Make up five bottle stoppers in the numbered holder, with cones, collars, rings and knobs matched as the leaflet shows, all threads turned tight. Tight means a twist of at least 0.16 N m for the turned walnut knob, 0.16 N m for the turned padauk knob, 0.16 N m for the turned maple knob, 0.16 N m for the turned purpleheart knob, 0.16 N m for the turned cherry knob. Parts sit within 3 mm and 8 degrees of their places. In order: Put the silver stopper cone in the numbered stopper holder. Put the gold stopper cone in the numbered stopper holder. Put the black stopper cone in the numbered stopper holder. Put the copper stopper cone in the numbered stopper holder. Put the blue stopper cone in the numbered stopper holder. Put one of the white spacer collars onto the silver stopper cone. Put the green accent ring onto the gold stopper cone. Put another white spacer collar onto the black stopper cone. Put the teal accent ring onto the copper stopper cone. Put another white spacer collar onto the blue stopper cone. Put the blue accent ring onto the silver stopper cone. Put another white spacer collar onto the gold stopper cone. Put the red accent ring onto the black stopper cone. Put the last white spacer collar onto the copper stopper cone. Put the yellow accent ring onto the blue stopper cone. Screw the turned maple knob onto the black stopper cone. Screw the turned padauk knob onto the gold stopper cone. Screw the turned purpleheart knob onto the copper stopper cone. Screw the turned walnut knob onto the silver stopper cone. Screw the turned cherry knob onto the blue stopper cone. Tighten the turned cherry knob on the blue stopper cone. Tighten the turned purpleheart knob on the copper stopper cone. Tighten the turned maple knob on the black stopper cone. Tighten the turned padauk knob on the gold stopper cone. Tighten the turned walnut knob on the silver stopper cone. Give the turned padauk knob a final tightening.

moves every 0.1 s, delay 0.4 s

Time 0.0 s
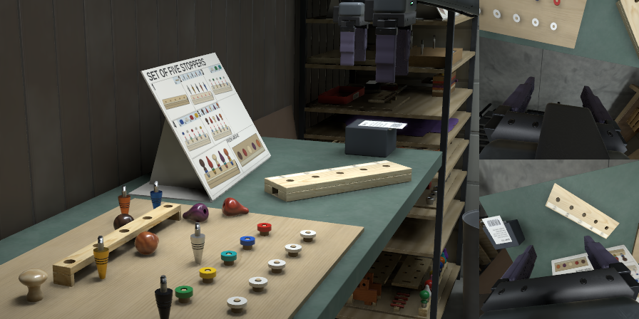C513 R562544669500600500460500408094e649514675 L560538548500600500540500592094e597427500

hold
R499499501
R496496503502500502500
R490490506505499505500
R484483509508498509500
R477476511511497512500
R473470513514496515500
R470463512516494518500
R468457510517493520500
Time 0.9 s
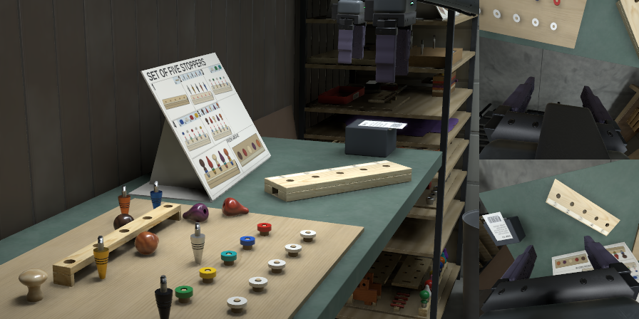C513 R560542670496600504461502408094e648513677 L560538548500600500540500592094e597427500

R468454506518491521500
R471453502518489522500
R475455497518486522500
R479459493519483521500
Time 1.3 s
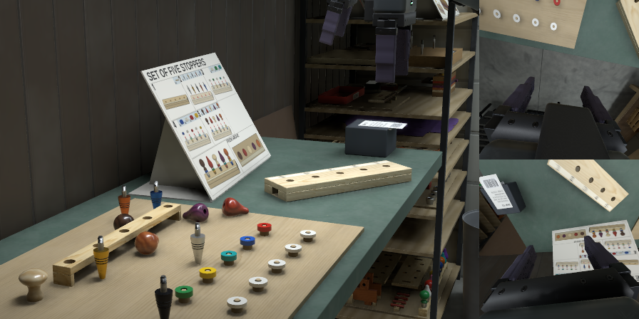C513 R548529675474594523465513407094e644509686 L560538548500600500540500592094e597427500

R485468491518480518500e496468544
R493481493518477513500e499462547
R502495498518475508500e504457551
R512511507516477501500e510457548
